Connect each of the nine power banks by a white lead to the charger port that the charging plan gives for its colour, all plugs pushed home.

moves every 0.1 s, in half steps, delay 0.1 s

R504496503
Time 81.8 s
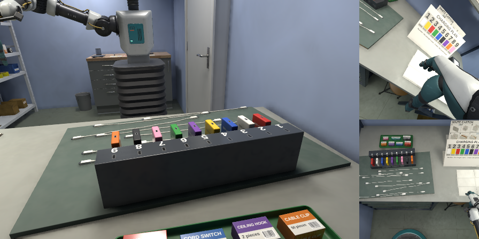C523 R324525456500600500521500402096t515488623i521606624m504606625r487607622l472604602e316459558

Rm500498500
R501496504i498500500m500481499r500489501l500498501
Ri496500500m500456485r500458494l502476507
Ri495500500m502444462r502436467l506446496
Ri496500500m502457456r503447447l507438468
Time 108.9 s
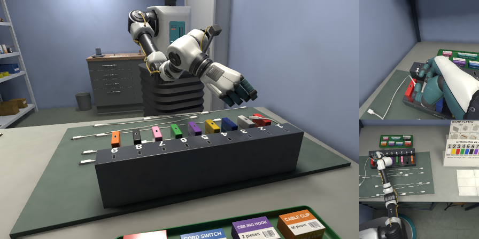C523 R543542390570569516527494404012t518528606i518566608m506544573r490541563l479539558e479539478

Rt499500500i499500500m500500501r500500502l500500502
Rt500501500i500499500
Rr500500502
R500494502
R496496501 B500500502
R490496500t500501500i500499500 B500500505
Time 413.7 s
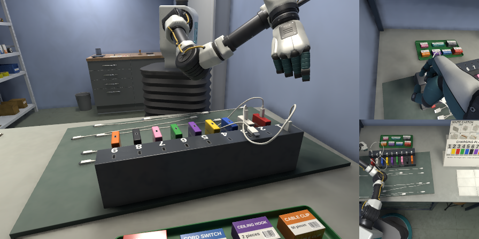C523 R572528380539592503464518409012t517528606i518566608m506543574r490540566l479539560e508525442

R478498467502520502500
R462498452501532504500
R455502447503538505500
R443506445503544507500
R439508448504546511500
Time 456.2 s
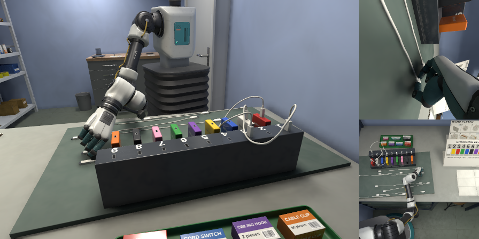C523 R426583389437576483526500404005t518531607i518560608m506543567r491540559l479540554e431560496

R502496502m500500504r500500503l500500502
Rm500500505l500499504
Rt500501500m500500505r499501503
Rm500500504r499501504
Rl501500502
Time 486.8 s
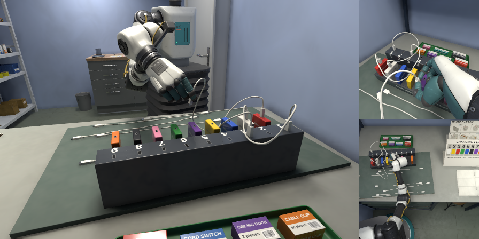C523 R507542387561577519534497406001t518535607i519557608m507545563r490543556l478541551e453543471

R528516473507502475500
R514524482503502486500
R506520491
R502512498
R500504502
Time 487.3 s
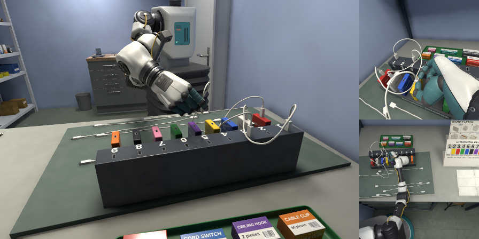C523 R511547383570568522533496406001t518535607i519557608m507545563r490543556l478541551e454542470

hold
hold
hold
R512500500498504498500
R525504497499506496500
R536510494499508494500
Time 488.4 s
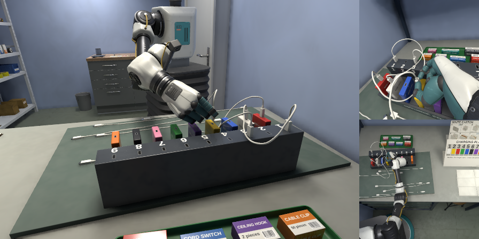C523 R518551381575564516526493404001t518535607i519557608m507545563r490543556l478541551e459545473

hold
hold
hold
hold
R499496504
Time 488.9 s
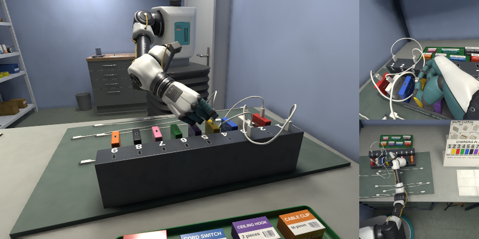C523 R518552381575564516526493404001t518535607i519557608m507545563r490543556l478541551e459545473

hold
hold
hold
hold
hold
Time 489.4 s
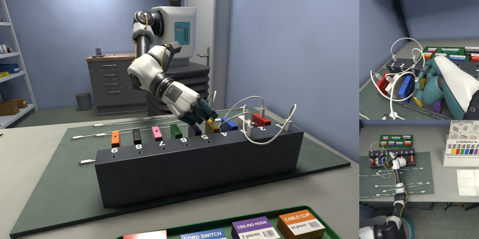C523 R518552381575564516526493404001t518535607i519557608m507545563r490543556l478541551e459545473

R501498504
R501500504
R501502504
hold
R502500502
R502500502
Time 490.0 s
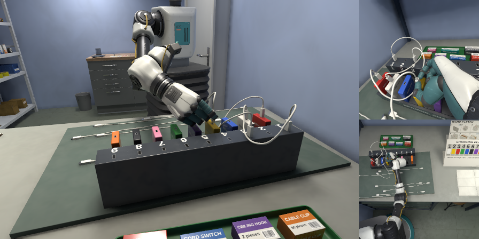C523 R518553381575564516526493404001t518535607i519557608m507545563r490543556l478541551e458546473

hold
R501500504
hold
hold
hold
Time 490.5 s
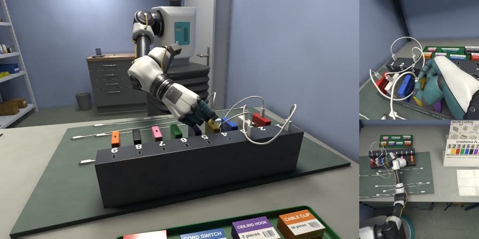C523 R518553381575564516526493404001t518535607i519557608m507545563r490543556l478541551e459546473

R502502502
hold
R502504502
hold
hold
hold
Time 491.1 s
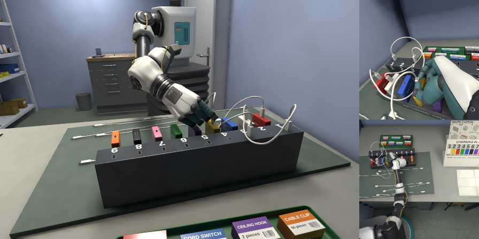C523 R518553381575564516526493404001t518535607i519557608m507545563r490543556l478541551e459545473

R501504504
hold
hold
R502498502
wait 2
R499496504
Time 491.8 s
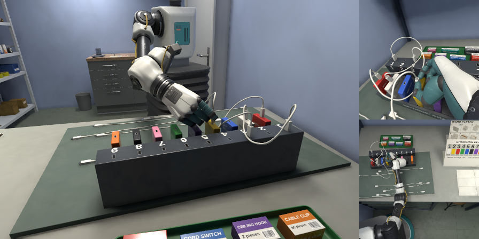C523 R518553381575564516526493404001t518535607i519557608m507545563r490543556l478541551e459545473

R499492504
R501488504
R502488502
Rt502525481i504479484
hold
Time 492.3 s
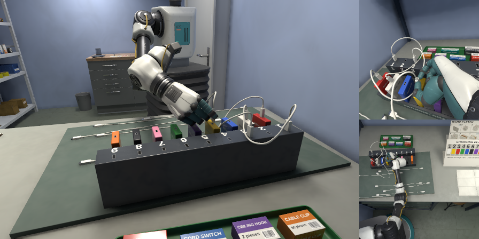C523 R518552381575564516526493404001t518535607i519557608m507545563r490543556l478541551e459545473

hold
hold
hold
hold
hold
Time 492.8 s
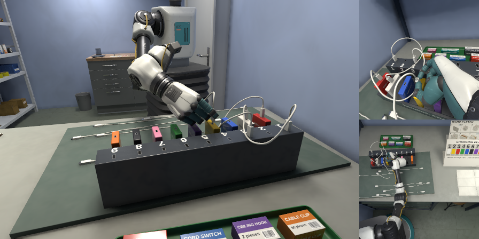C523 R518552381575564516526493404000t517536607i519558609m507545563r490543556l478541551e459545473

R500498502
R500500502
R500502502
hold
R501500504
R501500504
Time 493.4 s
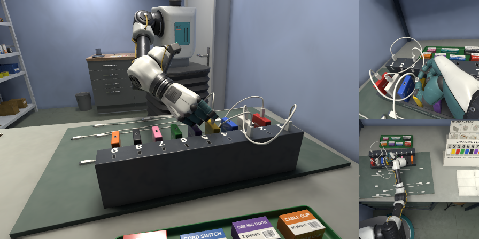C523 R518553381575564516526493404000t517536607i519558609m507545563r490543556l478541551e458545473

hold
hold
Rt504524483i504478484
R500500502
hold
R502502502
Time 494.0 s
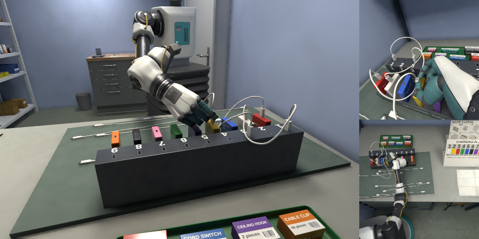C523 R518553381575564516526493404001t517536607i519558609m507545563r490543556l478541551e458545473

hold
R501504504
hold
hold
hold
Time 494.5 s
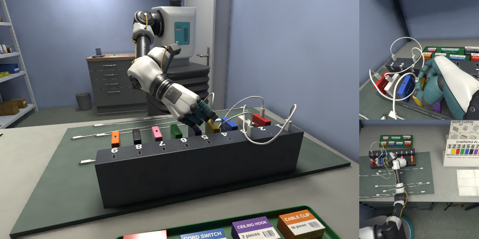C523 R518553381575564516526493404001t517536607i519558609m507545563r490543556l478541551e458545473

R502490502
R499480504
R493466507
R481458517500502500500
R458462539500504500500
R436476561500504500500
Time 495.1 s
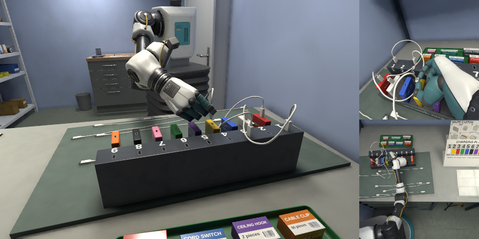C523 R515547382575564515525494403001t517536607i519558609m507545563r490543556l478541551e454547474

R429492576
R428506578500500502500
R430528560499498504500
R424546537499498504500
R416556525499500504500
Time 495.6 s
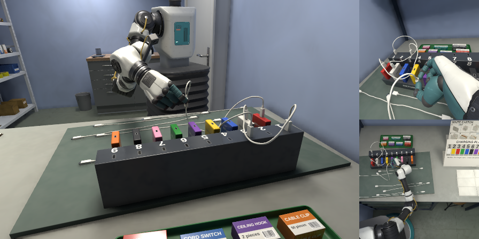C523 R497549398574566514524493403001t517536607i519558609m507545563r490543556l478541551e427552486

R412556522499500504500
R412552526499500506500
R411548530499500506500
R412544534499500506500
R416544535499500506500
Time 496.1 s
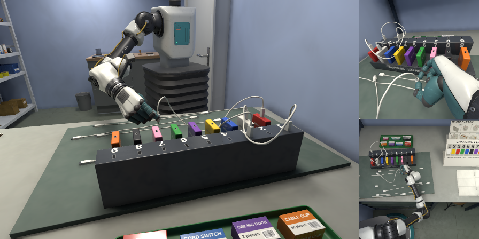C523 R475564404571569513524494403001t517536607i519558609m507545563r490543556l478541551e400541497

R431544530502500502500
R451542521502500498500
R475538512503502494500
R491532504501500492500
R500524502501500492500
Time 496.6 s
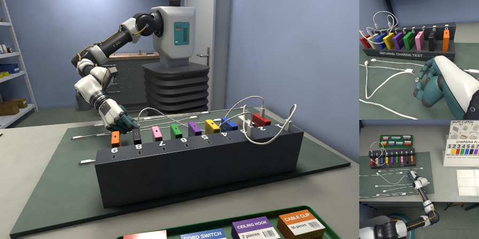C523 R461575410572568513523494403001t517536607i519558609m507545563r490543556l478541551e390532501

R502516502501500494500
hold
R502500502
hold
hold
hold
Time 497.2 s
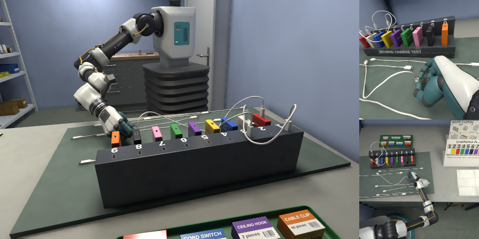C523 R461578410574566514523494403001t517536607i519558609m507545563r490543556l478541551e391534502

hold
Rt505524483i505478483
R504498501
hold
hold
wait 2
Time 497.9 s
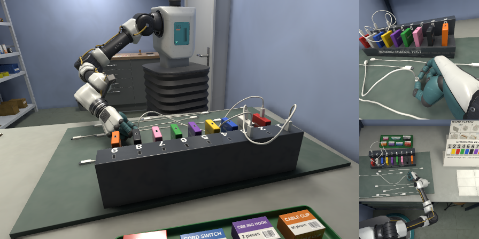C523 R461578410574566514523494403001t519535607i518557608m507545563r490543556l478541551e392535502

R502498502
R502498502498502498500
R502500502
R502502502
R502502500
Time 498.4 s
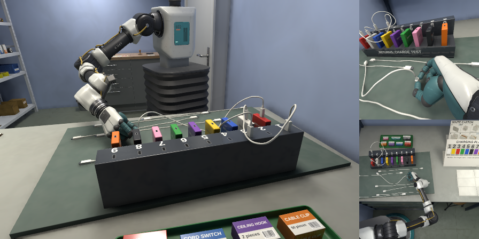C523 R461579410575565513522493403001t519535607i518557608m507545563r490543556l478541551e392535502

R502502500
hold
hold
hold
R502500502
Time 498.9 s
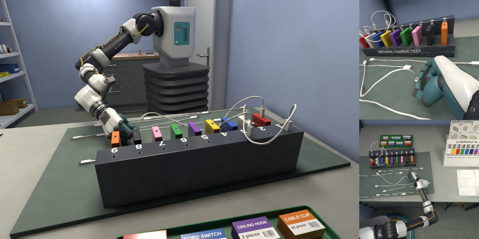C523 R461579410575565513522493403001t519535607i518557608m507545563r490543556l478541551e392536502

hold
hold
R502500502497500516500
R502498502494500529500
R504496503491502537500
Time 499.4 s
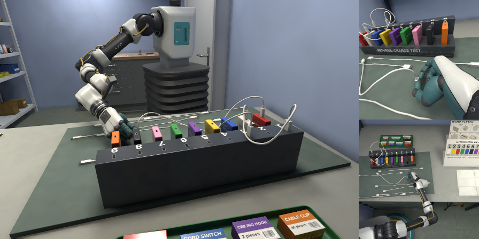C523 R461580410569572511523494403001t520535607i518557608m507545563r490543556l478541551e392536503

R502496502491504535500
R502498502494502523500
R502498500
hold
hold
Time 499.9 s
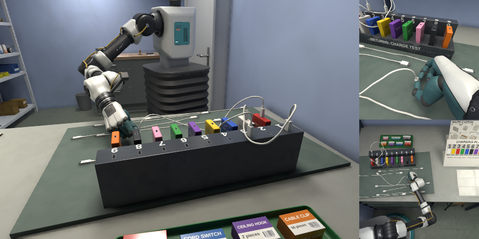C523 R460580410556583507523493403001t520535607i518557608m507545563r490543556l478541551e394539504

hold
hold
hold
hold
hold
R500498502503500486500
